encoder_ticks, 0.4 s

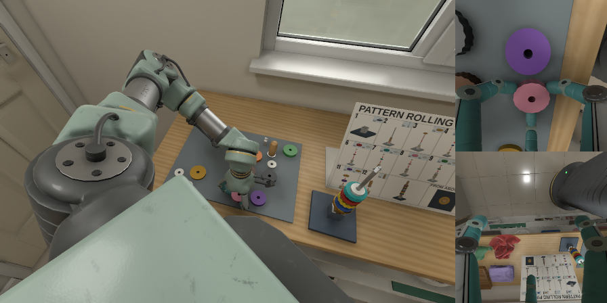R joints -13 128 21 106 -85 101 84, 385 -401 465, 0 0 -100, 0 100 0, 142, tips 0 -82 147, 71 41 147, -71 41 147. L joints 68 57 -114 121 -146 72 -61, 326 280 14, 0 -1 -100, -45 -89 1, 50, tips 0 34 139, 28 -16 137, -28 -16 137. Torso joints 448. Base. Head 48 52. Camera 74 54 696, 40 45 -79, 74 -67 0
1899,3500,2289,3256,1080,3201,3008,142,0,-82,147,71,41,147,-71,41,147,2818,2694,750,3419,390,2868,1352,50,0,34,139,28,-16,137,-28,-16,137,448,0,0,2048,2595,2645

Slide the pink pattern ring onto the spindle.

1899,3500,2289,3255,1080,3201,3008,142,0,-82,147,71,41,147,-71,41,147,2816,2693,749,3417,385,2870,1355,35,0,29,137,22,-13,135,-22,-13,134,448,0,0,2048,2595,2645
